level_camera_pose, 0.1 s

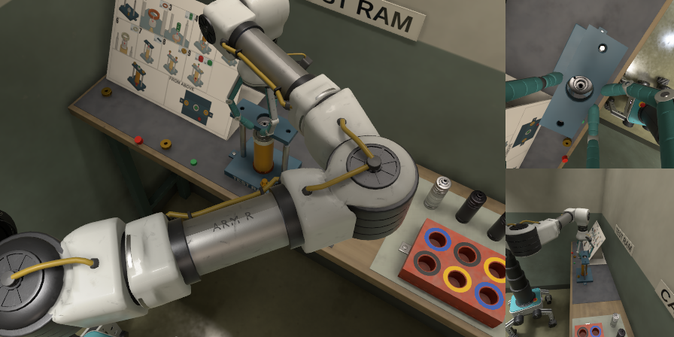R 13 746 629, 1 100 -1, -55 0 -83, 44, tips 0 -45 199, 15 14 197, -14 14 197. Base. Camera 938, 0 82 57, 100 0 0
R503686407501600499445500417044t500500500i500500500m500500500 B500500500

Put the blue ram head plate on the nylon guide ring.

R503688407501600499445500417029t500525496i497483496m503482496
